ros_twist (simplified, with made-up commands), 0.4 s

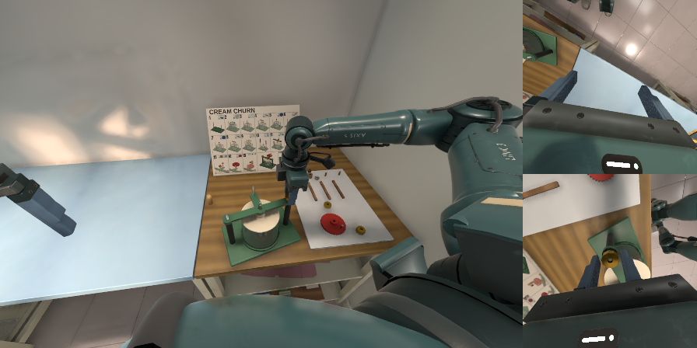R 394 -261 1014, 0 -1 -100, -95 32 0, 36. L 338 214 1201, 0 0 -100, 0 100 0, 110. Base. Camera 106 -35 1410, 69 -31 -66, -42 -91 0

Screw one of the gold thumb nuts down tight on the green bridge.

right_twist: {linear: {x: 0.000, y: 0.000, z: -0.001}, angular: {x: 0.00, y: 0.00, z: 0.28}}
right_gripper: {position: 0.036}
left_twist: {linear: {x: 0.000, y: 0.000, z: 0.000}, angular: {x: 0.00, y: 0.00, z: 0.00}}
left_gripper: {position: 0.110}
cmd_vel: {linear: {x: 0.000, y: 0.000}, angular: {z: 0.000}}
